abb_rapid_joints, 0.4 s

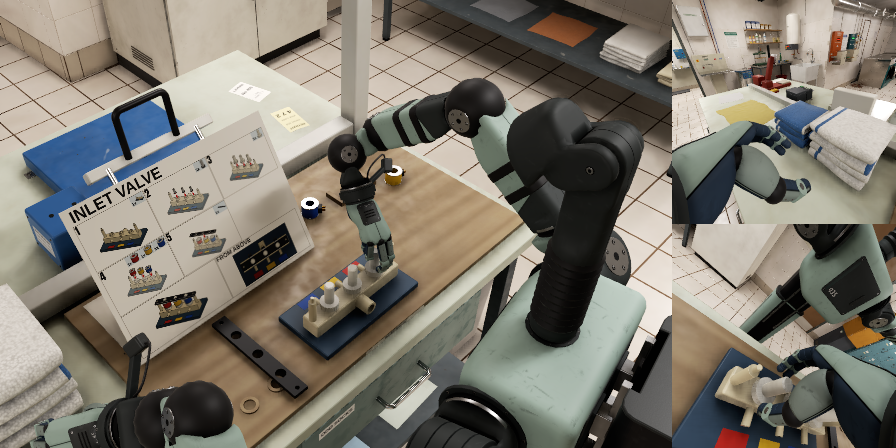R joints 134 3 -5 87 -59 -73 -106, 428 -160 100, 1 0 -100, -89 46 -1, 45, tips 13 11 104, 20 68 105, 5 68 106, -9 34 55. L joints 167 81 52 115 84 17 14, 481 441 268, 63 -31 -71, -45 -89 0, 44, tips 13 -11 104, 19 -67 105, 5 -68 105, -8 -33 56. Torso joints 703. Camera -71 648 1060, 43 -59 -68, -81 -59 0
T_ROB_R: MoveAbsJ [133.8,2.9,-5.3,87.4,-58.6,-73.2,-106.0], vmax, fine, tool0;
T_ROB_R: g_MoveTo 44.6;
T_ROB_R: Set_thumb [12.6,10.6,104.3];
T_ROB_R: Set_index [19.7,67.7,105.0];
T_ROB_R: Set_middle [5.0,67.9,105.6];
T_ROB_R: Set_ring [-8.8,34.1,55.2];
T_ROB_L: MoveAbsJ [166.8,81.3,52.1,115.1,84.3,17.2,14.3], vmax, fine, tool0;
T_ROB_L: g_MoveTo 44.2;
T_ROB_L: Set_thumb [13.0,-10.8,104.1];
T_ROB_L: Set_index [19.4,-67.4,105.2];
T_ROB_L: Set_middle [5.5,-67.7,105.2];
T_ROB_L: Set_ring [-8.2,-33.5,55.6];
Set_torso [702.7];

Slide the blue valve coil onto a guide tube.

T_ROB_R: MoveAbsJ [134.7,15.1,6.2,81.2,-53.0,-82.9,-91.7], vmax, fine, tool0;
T_ROB_R: g_MoveTo 54.2;
T_ROB_R: Set_thumb [12.6,5.6,104.4];
T_ROB_R: Set_index [19.7,72.7,105.0];
T_ROB_R: Set_middle [5.0,72.9,104.6];
T_ROB_R: Set_ring [-8.8,34.1,55.3];
T_ROB_L: MoveAbsJ [166.8,81.2,52.1,115.1,84.2,17.2,14.3], vmax, fine, tool0;
T_ROB_L: g_MoveTo 44.3;
T_ROB_L: Set_thumb [13.3,-10.3,104.1];
T_ROB_L: Set_index [19.4,-67.3,105.2];
T_ROB_L: Set_middle [5.5,-67.6,105.2];
T_ROB_L: Set_ring [-8.2,-33.5,55.7];
